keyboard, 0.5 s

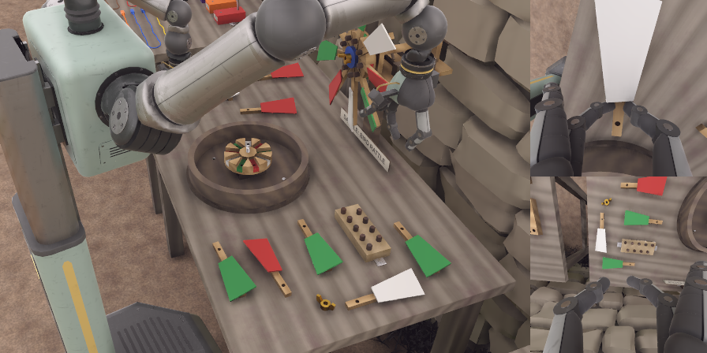R 279 677 951, 0 100 0, -51 0 86, 24, tips 0 -22 145, 23 100 131, 0 19 146, -23 100 131. L -252 992 1529, -4 100 -2, 74 4 67, 9, tips 0 15 143, 23 -87 141, 0 -11 145, -23 -89 140. Base. Camera 1049, 0 63 77, 100 -1 0

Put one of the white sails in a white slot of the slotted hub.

L> r5 x9 index 0 1 1 ring 0 6 3
